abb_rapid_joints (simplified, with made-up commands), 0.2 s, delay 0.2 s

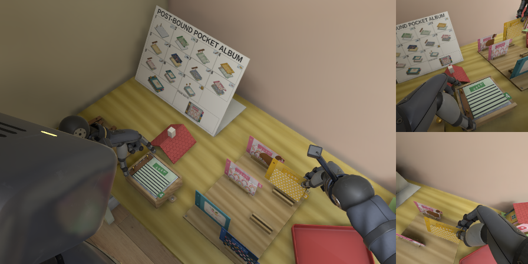R joints 64 66 -82 108 54 -48 80, 548 -261 149, 0 42 -91, 95 -29 -14, 0, tips 15 42 124, 23 53 125, 6 54 125, -10 42 56, -22 42 51. L joints -5 22 0 116 46 -73 3, 438 189 75, -10 -39 -92, -97 26 -1, 63, tips 15 6 124, 15 -100 125, 7 -45 62, -10 -43 56, -22 -42 51. Torso joints 767. Base. Camera 61 -177 896, 54 26 -80, 45 -89 2
T_ROB_R: MoveAbsJ [64.1,65.5,-82.0,107.7,53.7,-47.5,79.6], v10, fine, tool0;
T_ROB_R: g_MoveTo 0.0;
T_ROB_R: Set_thumb [14.9,41.9,124.0];
T_ROB_R: Set_index [23.5,52.8,125.3];
T_ROB_R: Set_middle [5.7,53.7,124.9];
T_ROB_R: Set_ring [-10.2,42.0,56.3];
T_ROB_R: Set_little [-21.8,41.7,51.2];
T_ROB_L: MoveAbsJ [-4.8,21.7,0.4,116.2,46.1,-72.8,3.2], v10, fine, tool0;
T_ROB_L: g_MoveTo 63.1;
T_ROB_L: Set_thumb [14.7,5.6,124.4];
T_ROB_L: Set_index [15.1,-100.5,125.3];
T_ROB_L: Set_middle [6.6,-44.6,62.5];
T_ROB_L: Set_ring [-10.1,-43.4,55.6];
T_ROB_L: Set_little [-22.0,-41.8,51.0];
Set_torso [766.8];
Set_base [0.0,0.0,0.0];

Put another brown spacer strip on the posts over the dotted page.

T_ROB_R: MoveAbsJ [73.1,57.7,-79.3,104.1,73.9,-67.8,76.9], v200, fine, tool0;
T_ROB_R: Set_thumb [16.1,54.7,119.3];
T_ROB_R: Set_index [22.0,46.7,123.1];
T_ROB_R: Set_middle [5.4,47.9,122.1];
T_ROB_R: Set_ring [-10.2,43.0,55.9];
T_ROB_R: Set_little [-21.4,41.6,51.2];
T_ROB_L: MoveAbsJ [-3.0,24.6,4.0,115.1,50.5,-75.1,2.5], v150, fine, tool0;
T_ROB_L: g_MoveTo 66.6;
T_ROB_L: Set_thumb [14.8,9.3,124.4];
T_ROB_L: Set_index [15.1,-102.4,124.8];
T_ROB_L: Set_middle [6.6,-43.5,72.8];
T_ROB_L: Set_ring [-10.0,-39.3,62.9];
T_ROB_L: Set_little [-21.0,-39.8,58.5];
